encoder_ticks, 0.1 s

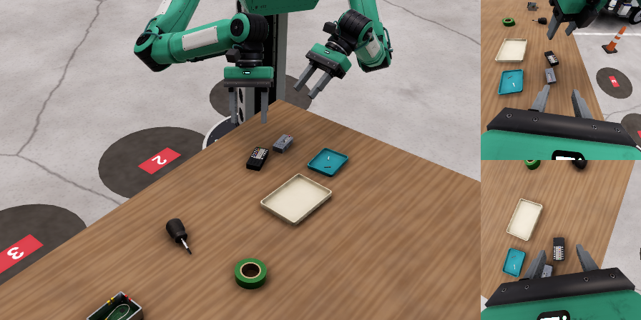R joints 63 35 -44 88 -140 97 60, 752 -311 935, 47 -15 -87, -46 -88 -10, 62. L joints 46 -2 -32 90 47 -79 157, 660 -130 930, 30 -73 -61, -94 -34 -6, 46. Torso joints 545. Camera 1798 -617 1651, -76 21 -61, 27 96 -2
2759,2451,1548,3053,455,3156,2726,62,2571,2020,1680,3077,2580,1146,3832,46,545

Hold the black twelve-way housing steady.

2799,2399,1494,2925,477,3166,2751,62,2595,1993,1657,3021,2567,1124,3852,46,544
